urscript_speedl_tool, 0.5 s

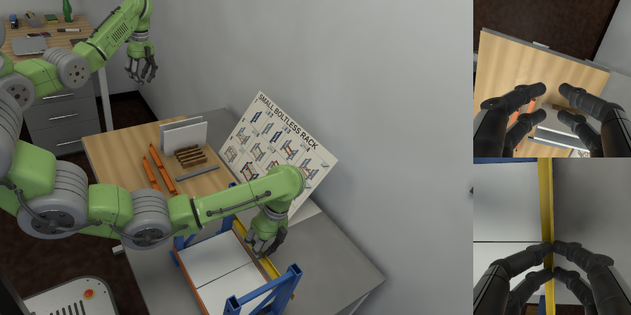R 166 755 503, -4 100 -3, 85 5 52, 0, tips 18 -5 146, 18 7 147, -18 7 146, -18 -5 145. L -268 623 1106, 0 100 0, 67 0 74, 14, tips 18 15 147, 18 -15 147, -18 -15 147, -18 15 146. Base. Camera 872, 9 65 75, 99 -13 0

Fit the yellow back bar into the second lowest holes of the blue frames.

speedl(in_tool([0.000, -0.014, 0.005, 0.00, 0.00, 0.00]), a=5) # right
rq_move(255) # right
set_thumb([0.000, 0.000, 0.000]) # right
set_index([0.000, 0.000, 0.000]) # right
set_middle([0.000, 0.000, 0.000]) # right
set_ring([0.000, 0.000, 0.000]) # right
speedl(in_tool([0.000, 0.000, 0.000, 0.00, 0.00, 0.00]), a=5) # left
rq_move(228) # left
set_thumb([0.000, 0.000, 0.000]) # left
set_index([0.000, 0.000, 0.000]) # left
set_middle([0.000, 0.000, 0.000]) # left
set_ring([0.000, 0.000, 0.000]) # left
set_base([0.000, 0.000, 0.000])
